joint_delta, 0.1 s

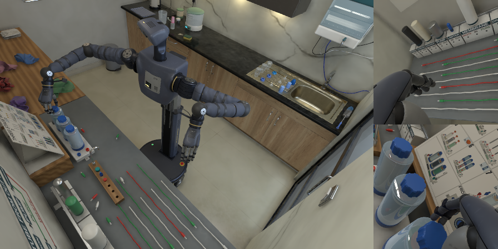R joints 61 78 -67 82 107 -54 -39, 536 -475 1067, 0 0 -100, 83 56 0, 56, tips 15 11 125, 24 83 126, 6 83 125, -10 41 65, -22 40 59. L joints 106 107 -85 137 74 -83 49, 359 429 1211, 0 0 -100, -94 -34 0, 96, tips 15 12 123, 21 -106 124, 4 -106 125, -13 -107 122, -28 -104 102. Torso joints 829. Base. Camera 915 702 2079, -60 -31 -74, -56 82 11

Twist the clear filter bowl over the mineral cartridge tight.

R546436485374598348223501t500500500i500500500m500500500r500500500l500500500 L501498502498502497499500 T498 B500500500
